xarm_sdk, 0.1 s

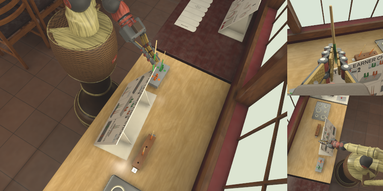R 489 -163 377, 78 -27 -56, -31 -95 3, 5. Base. Camera 607 -678 1021, -12 46 -88, 92 38 7
arm.set_servo_cartesian([489.4, -162.7, 376.8, 176.7, -56.1, -15.2])
arm.set_gripper_position(31)
base.move(0.0, 0.0, 0.0)

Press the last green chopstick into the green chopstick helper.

arm.set_servo_cartesian([480.3, -107.7, 362.7, 183.8, -59.4, -20.7])
arm.set_gripper_position(0)
